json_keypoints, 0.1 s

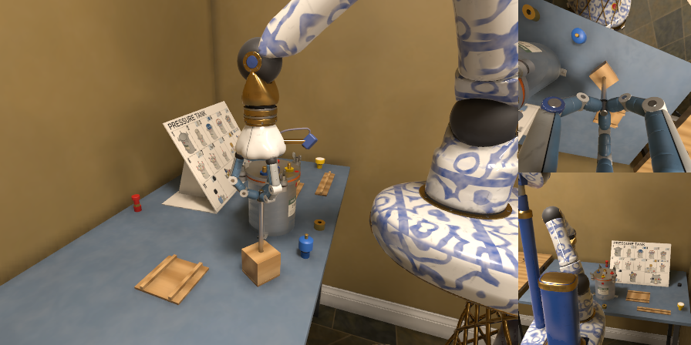R 442 158 185, -2 1 -100, 21 98 0, 8, tips 0 -13 133, 10 5 133, -10 6 133. Base. Camera 276 649 453, 30 -87 -38, -94 -33 0
{"arm": {"points": [444.3, 157.0, 305.4, 439.5, 144.4, 185.4, 445.3, 171.5, 185.5], "thumb": [0.0, -13.0, 133.0], "index": [9.7, 5.4, 133.3], "middle": [-10.0, 5.6, 133.3]}, "base": [0.0, 0.0, 0.000]}

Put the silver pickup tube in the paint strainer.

{"arm": {"points": [444.3, 157.0, 305.4, 440.3, 148.2, 185.4, 444.5, 167.8, 185.4], "thumb": [0.0, -11.1, 132.8], "index": [7.2, 4.4, 131.8], "middle": [-7.5, 4.6, 131.8]}, "base": [0.1, 0.0, 0.000]}
